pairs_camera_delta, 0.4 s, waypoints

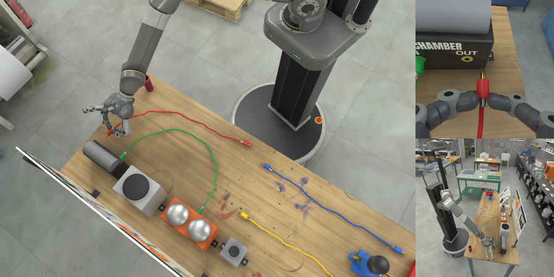R -395 -34 1367, -45 71 54, -75 -63 21, 10, tips 0 -20 158, 30 126 155, 0 13 160, -30 126 156. Base. Camera 1297, -7 -38 -92

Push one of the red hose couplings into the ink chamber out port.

position x=+6 y=+35 z=+9 rotation rx=+0.2 ry=-0.9 rz=-4.1 grip=-10 thumb thumb_x=+0 thumb_y=+19 thumb_z=-12 index index_x=+0 index_y=+0 index_z=+0 middle middle_x=+0 middle_y=-29 middle_z=-21 ring ring_x=+0 ring_y=+0 ring_z=+0
